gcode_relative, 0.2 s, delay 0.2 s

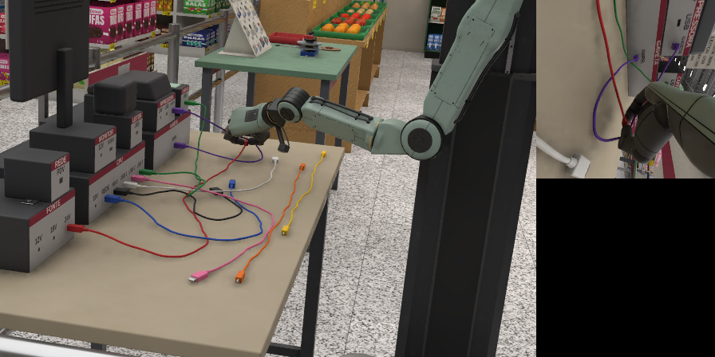R -203 -601 34, -78 -12 -62, 11 -99 5, 0, tips 20 43 128, 25 68 131, 8 54 76, -14 51 68. Base. Camera 1922 -149 574, -94 -17 -28, -20 98 7

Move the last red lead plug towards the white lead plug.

G91 G1 X-1.2 Y-5.9 Z-8.1
